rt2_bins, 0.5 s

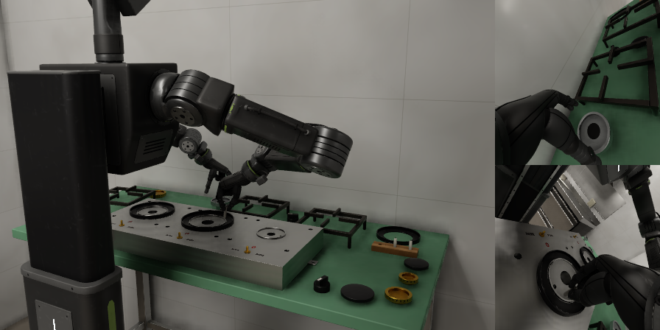R 338 -131 109, 5 21 -98, -35 92 18, 0, tips 13 34 105, 20 47 105, 5 45 105, -8 35 51, -18 34 47. L 574 40 80, 0 0 -100, -76 64 0, 81, tips 13 10 103, 20 -88 105, 6 -88 105, -8 -34 55, -18 -33 50. Base. Camera -738 -784 521, 86 47 -22, 48 -88 -1

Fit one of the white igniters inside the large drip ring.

0 117 129 121 127 130 130 255 129 129 128 128 128 128 128 128 128 128 128 128 128 128 128 128 128 128 128 128 128 0 128 128 128 128 128 128 128 128 128 128 128 128 128 128 128 128 128 128
